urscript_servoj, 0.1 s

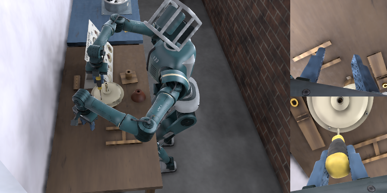R joints 108 -4 -89 72 -73 94 -9, 431 102 286, 1 1 -100, -100 7 -1, 29. L joints 111 66 -96 92 -80 103 81, 456 391 281, 0 -1 -100, 81 -58 1, 46. Torso joints 350. Base. Camera 221 1126 1371, -3 -64 -76, -100 1 3
servoj([1.8915, -0.0748, -1.5607, 1.2481, -1.2692, 1.6441, -0.1621]) # right
rq_move(189) # right
servoj([1.9438, 1.1502, -1.6711, 1.5979, -1.4039, 1.8016, 1.4131]) # left
rq_move(149) # left
set_torso([0.350])
set_base([0.000, 0.000, 0.0000])

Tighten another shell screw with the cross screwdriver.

servoj([1.8726, -0.0682, -1.5134, 1.2985, -1.2855, 1.6764, -0.5526]) # right
rq_move(255) # right
set_base([0.000, 0.000, -0.0001])
